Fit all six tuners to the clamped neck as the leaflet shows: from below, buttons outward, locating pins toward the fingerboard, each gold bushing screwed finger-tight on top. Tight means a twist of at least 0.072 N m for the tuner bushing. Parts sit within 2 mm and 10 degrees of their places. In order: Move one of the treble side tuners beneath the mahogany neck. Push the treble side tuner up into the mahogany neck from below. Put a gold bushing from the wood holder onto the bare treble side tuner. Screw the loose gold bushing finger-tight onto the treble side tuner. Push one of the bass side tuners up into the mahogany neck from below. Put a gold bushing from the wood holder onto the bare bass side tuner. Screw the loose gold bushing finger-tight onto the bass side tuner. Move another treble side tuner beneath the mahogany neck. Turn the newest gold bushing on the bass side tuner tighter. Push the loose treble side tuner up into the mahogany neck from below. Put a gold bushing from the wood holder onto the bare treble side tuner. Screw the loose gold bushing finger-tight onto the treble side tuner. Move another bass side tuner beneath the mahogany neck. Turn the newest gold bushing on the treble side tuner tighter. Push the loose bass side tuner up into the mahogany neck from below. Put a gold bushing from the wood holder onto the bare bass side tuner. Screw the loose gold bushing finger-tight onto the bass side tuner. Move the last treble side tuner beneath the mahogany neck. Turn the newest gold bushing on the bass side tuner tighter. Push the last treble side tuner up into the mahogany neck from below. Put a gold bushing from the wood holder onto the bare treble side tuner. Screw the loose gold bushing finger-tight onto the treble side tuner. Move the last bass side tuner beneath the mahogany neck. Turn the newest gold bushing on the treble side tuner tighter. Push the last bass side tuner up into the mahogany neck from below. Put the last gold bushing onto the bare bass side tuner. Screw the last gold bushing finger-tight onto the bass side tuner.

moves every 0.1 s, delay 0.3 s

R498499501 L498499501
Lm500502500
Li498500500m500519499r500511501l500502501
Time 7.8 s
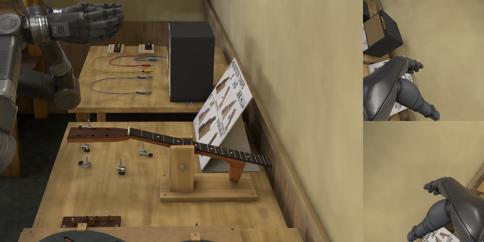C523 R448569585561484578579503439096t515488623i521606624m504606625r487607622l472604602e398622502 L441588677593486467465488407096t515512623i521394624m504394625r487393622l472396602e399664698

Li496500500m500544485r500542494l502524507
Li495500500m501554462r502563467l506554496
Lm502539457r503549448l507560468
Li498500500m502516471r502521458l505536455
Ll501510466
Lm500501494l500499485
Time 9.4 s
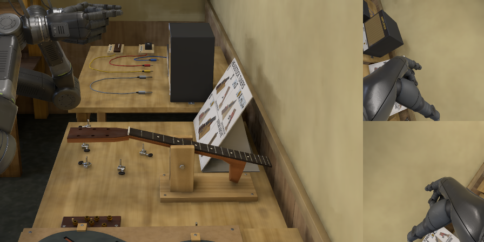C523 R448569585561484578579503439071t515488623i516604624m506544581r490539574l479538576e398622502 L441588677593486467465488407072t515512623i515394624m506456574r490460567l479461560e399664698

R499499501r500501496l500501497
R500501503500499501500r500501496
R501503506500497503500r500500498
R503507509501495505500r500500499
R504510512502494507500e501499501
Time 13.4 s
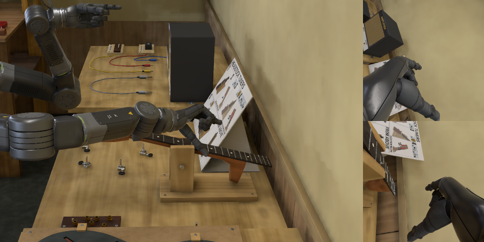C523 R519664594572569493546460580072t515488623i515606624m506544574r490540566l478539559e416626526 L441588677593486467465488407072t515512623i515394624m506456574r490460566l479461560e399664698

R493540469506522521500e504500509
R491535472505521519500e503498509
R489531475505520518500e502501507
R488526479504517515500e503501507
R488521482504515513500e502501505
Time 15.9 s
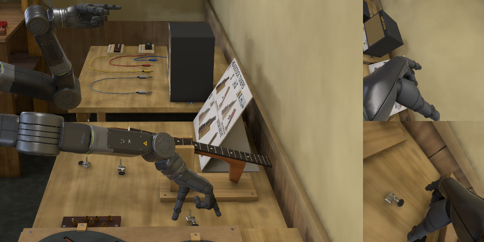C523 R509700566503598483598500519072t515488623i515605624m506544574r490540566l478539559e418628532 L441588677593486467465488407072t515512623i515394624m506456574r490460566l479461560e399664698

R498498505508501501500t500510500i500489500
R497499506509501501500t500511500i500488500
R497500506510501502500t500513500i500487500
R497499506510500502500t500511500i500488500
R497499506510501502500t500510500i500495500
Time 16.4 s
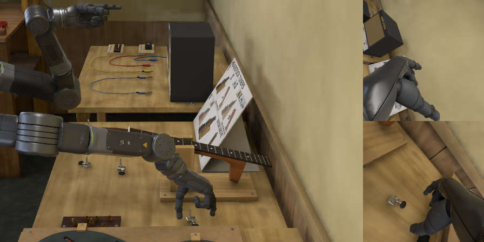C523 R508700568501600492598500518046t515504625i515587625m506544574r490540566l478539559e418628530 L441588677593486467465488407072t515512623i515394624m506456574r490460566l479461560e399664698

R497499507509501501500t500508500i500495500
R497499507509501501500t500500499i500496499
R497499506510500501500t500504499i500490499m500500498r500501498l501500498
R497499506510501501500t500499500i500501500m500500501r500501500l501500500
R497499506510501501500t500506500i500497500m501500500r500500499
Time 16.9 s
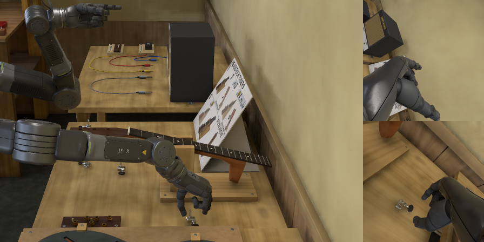C523 R507700572498600507598500517024t515520625i515575625m506544574r490540566l478539559e417631528 L441588677593486467465488407072t515512623i515394624m506456574r490460566l479461560e399664698

R497499508510501502500t500501500i500503500m500500501r500500501l500500501
R497500507510501502500t500503500i500497500
R497499506508501501500t500499500i500502500
R497499505507500500500
R497498504506500500500i499502500
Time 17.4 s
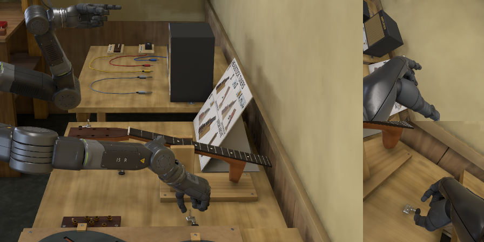C523 R506700575496597523599500516018t515523624i516570625m507543574r490540565l479539559e416635525 L441588677593486467465488407072t515512623i515394624m506456574r490460566l479461560e399664698

R498499503504500501500
hold
hold
hold
R498501501
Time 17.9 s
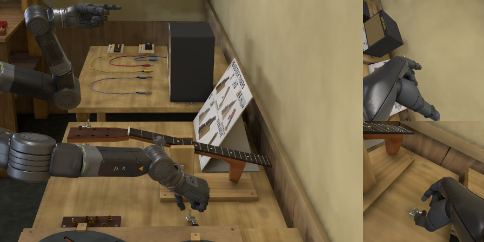C523 R505700578495594534599500515020t515522624i515572625m506543574r490541566l479539559e415638524 L441588677593486467465488407072t515512623i515394624m506456574r490460566l479461560e399664698

R498504502
R498509503
R499511504
R499513504e501504505
R498513504
R498513503
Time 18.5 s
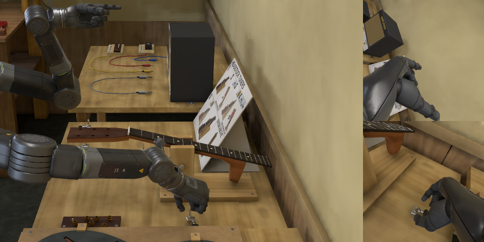C523 R505702579494594534599500515020t515522624i515572625m506543574r490541566l479539559e415639524 L441588677593486467465488407072t515512623i515394624m506456574r490460566l479461560e399664698

R498513503
R499510503500501499500
R499507503
hold
hold
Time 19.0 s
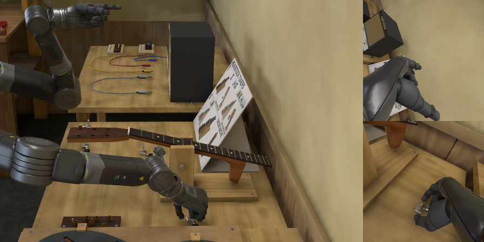C523 R505710580494594534599500515020t515522624i515572625m506543574r490541566l479539559e416642527 L441588677593486467465488407072t515512623i515394624m506456574r490460566l479461560e399663698

hold
Rt500504500i500496500
hold
Rt500504500i500496500
Rt499504500i500496500
Ri500496500
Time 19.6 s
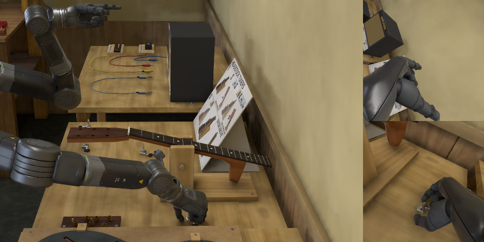C523 R505712581495594534599500515018t515524624i515570625m506543574r490541566l479539559e416643527 L441588677593486467465488407072t515512623i515394624m506456574r490460566l479461560e399664698

Rt499504500i500496500
Rt499504500i500495500
Rt500502500i500498500
R499500500t500507498i501493498m500500499r500500499l500500499
Rt501513496i502488496m500500497r500500497l500500497
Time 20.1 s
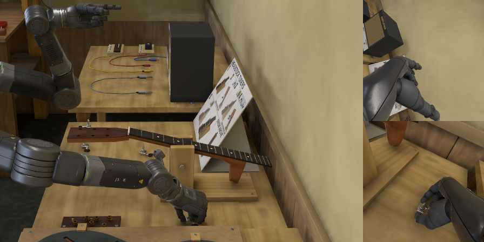C523 R505712581495594534599500515012t515527625i515565626m506543574r490541566l479539559e416643527 L441588677593486467465488407072t515512623i515394624m506456574r490460566l479461560e399664698

Rt501515496i502487496l501500497
Rt501515496i502487496m500500497r500500497
Rm500500497r500500497l501501498
Rm500500497l500500498
Rm500500497r500500497l500500498
Rm500500497l500500498
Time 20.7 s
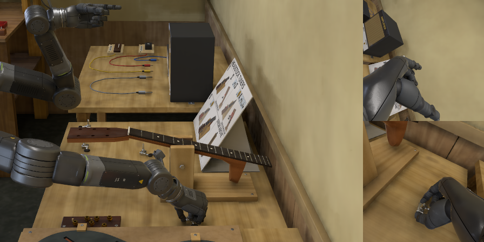C523 R505712581495594534599500515010t516528624i515563625m506544571r490540563l479539556e416643527 L441588677593486467465488407072t515512623i515394624m506456574r490460566l479461560e399664698

Rm500500497r500501497l500501498
hold
R499498501m500500497r499501498l500501498
R499496501
R497492501500501501500
R493487502500503502500t500510498i501491498m500501499r500501499l500501499
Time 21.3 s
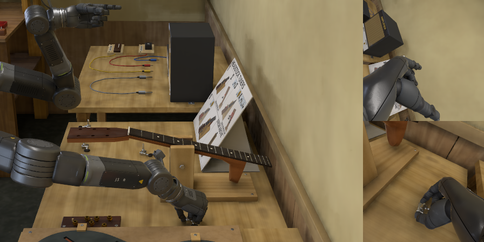C523 R505712581495594534599500515010t516528624i516563625m506544565r491541558l479540553e416643527 L441588677593486467465488407072t515512623i515394624m506456574r490460566l479461560e399664698

R485485506499504503500t500507499i500495499m500501500l500501500
R475487509499506503500m500501501r500501500l500500501
R469492511499506502500t500506498i501493498r500500501e494473488
R467498511500505499500t500508498i501492498
R472503510500503498500t501509497i502490497
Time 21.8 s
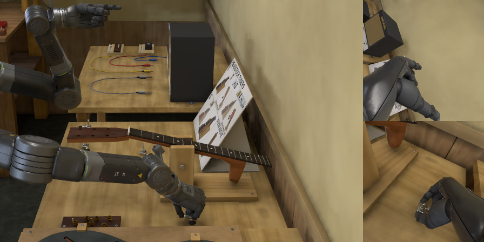C523 R503708582494594534599502511011t515529624i515564626m506544563r490542556l478542551e416639525 L441588677593486467465488407072t515512623i515394624m506456574r490460566l479461560e399663698

R479506507501501497500t501506498i501493498
R488504504
R494502502501499499500m500500501
Ri501494499
hold
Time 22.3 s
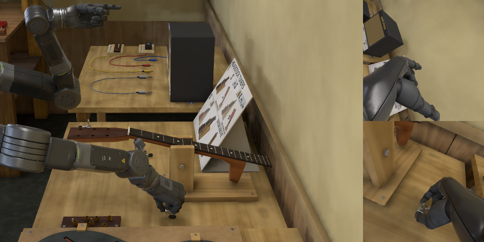C523 R490708586498594534600501505011t515528624i515564625m506545564r490542557l478541552e413631520 L441588677593486467465488407072t515512623i515394624m506456574r490460566l479461560e399664698

hold
R500500500499500500500
R500502500
R500505501498501499500
R500505501498501499500
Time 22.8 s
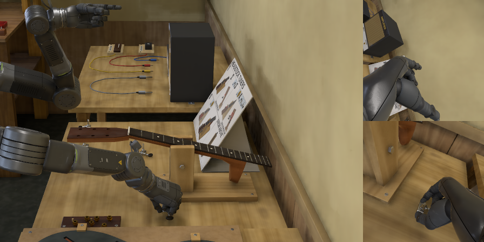C523 R488709586498594535600500506011t515528624i515564626m507545564r490542557l478541552e412631519 L441588677593486467465488407072t515512623i515394624m506456574r490460566l479461560e399664698

R499505502498501499500
R499503501
R499502501499501500500
Rt500505499i500495498
Rt500502500i500498500
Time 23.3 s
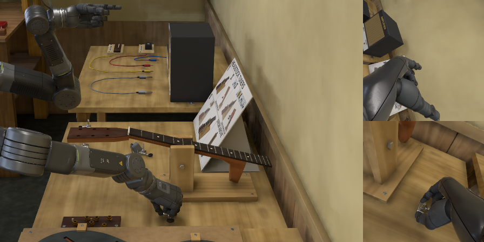C523 R489711586499595532600499504011t515528624i515564626m507545564r490542557l478541552e413633520 L441588677593486467465488407072t515512623i515394624m506456574r490460566l479461560e399664698

Rt500499500i500501500
Rt500499500i500501500
Rt500498500i500502500
Rt500497500i500503500
Rt500494500i500507500m500500501r500500501l500499501
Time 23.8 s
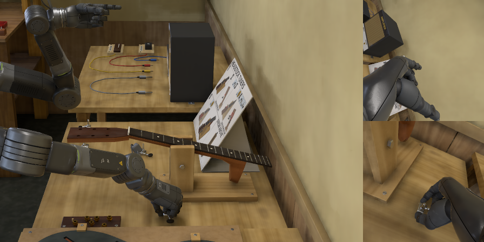C523 R489712587500595531600499504013t515527624i515565626m507545565r490542557l478541552e413633520 L441588677593486467465488407072t515512623i515394624m506456574r490460566l479461560e399664698

Rt500493500i500507500m500498504r500500502l501499504
R499499500t500493501i500506500m500500506r500498506l500500503
R499496500t499495501m500500506l500500503
R499493499i500501500m500500505r500500504l500500503
R499487498t499499500i500498500r500500502l500500502e499492498
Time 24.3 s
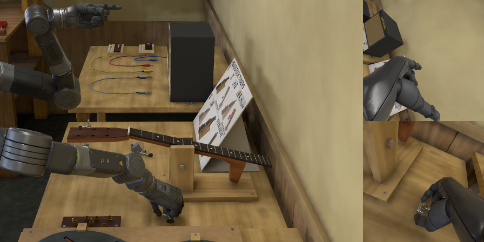C523 R489712587499595531600499504021t516522624i515572625m507544567r490542559l478540554e413633520 L441588677593486467465488407072t515512623i515394624m506456574r490460566l479461560e399664698

R499481497t500503500m500500502r500500502e498488497
R498475497t500504500l500500501e496484495
R495471498501500500500r500500501
R488466502503501500500r500500501l501498502
R481462506506502500500
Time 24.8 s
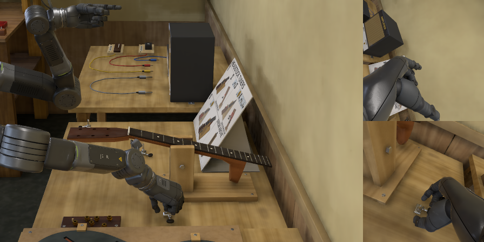C523 R489706585500595531600499503022t515521625i515572625m507544574r490540565l478541558e412629519 L441588677593486467465488407072t515512623i515394624m506456574r490460566l479461560e399663698

R472456512510503500500l501499501
R464454516512504500500e481485478
R459451520514505500500
R456450522515505500500
R456450522515505500500
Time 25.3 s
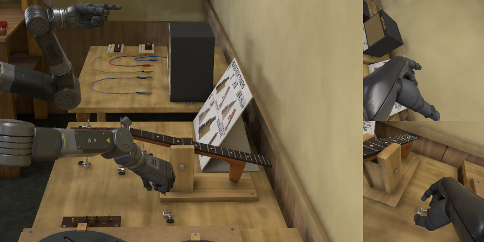C523 R479687589501591542600499499021t515522625i515572625m507544574r490540566l479539560e405622510 L441588677593486467465488407072t515512623i515394624m506456574r490460566l479461560e399664698

R457450521515505500500
R461454520513504499500e486491489
R466461517512503499500
R474472514508502499500
R483481509506502500500
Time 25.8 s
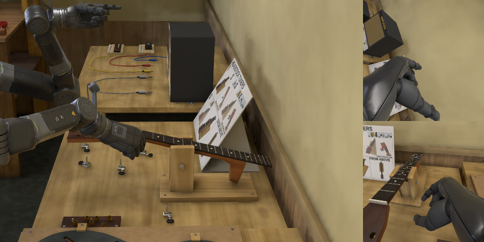C523 R461665598506579561600499491021t515522625i515572625m507544574r490540566l479539560e398619502 L441588677593486467465488407072t515512623i515394624m506456574r490460566l479461560e399664698

R491490505
hold
hold
hold
R499491501
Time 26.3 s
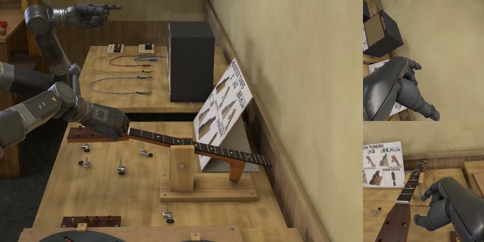C523 R452655603509572569599500487021t515522625i515572625m507544574r490540566l479539560e395617500 L441588677593486467465488407072t515512623i515394624m506456574r490460566l479461560e399664698

R499482501
R499472501
R498469501
R498470501
R499475501e497487502
R499485501
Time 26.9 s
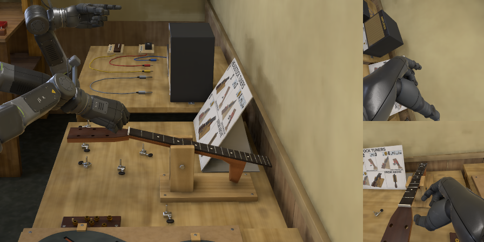C523 R452646603509572569599500487021t515522625i515572625m507544574r490540566l479539560e394614500 L441588677593486467465488407072t515512623i515394624m506456574r490460566l479461560e399664698

hold
hold
R499499500
hold
B498497503
B493487510
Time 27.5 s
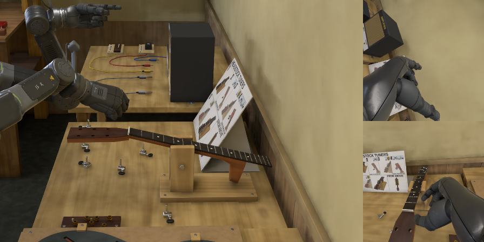C523 R451640604509572569599500488021t515522625i515572625m507544574r490540566l479539560e393610500 L441588677593486467465488407072t515512623i515394624m506456574r490460566l479461560e399664698

B486472521
B480459531
R497498492501500500500 B476451537
B474447539
B476450537
